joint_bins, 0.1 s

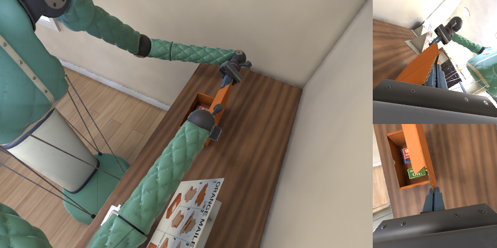R joints 65 9 -88 96 65 -66 -5, 645 293 1044, 3 41 -91, 100 2 4, 2. L joints 1 39 14 81 128 -104 -50, 608 551 1051, 5 -100 0, -80 -4 60, 2. Torso joints 924. Base. Camera 748 -140 1801, -22 48 -85, 88 46 3

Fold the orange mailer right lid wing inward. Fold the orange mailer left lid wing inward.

128 128 128 128 128 128 128 0 126 131 126 130 131 131 147 46 128 128 128 128
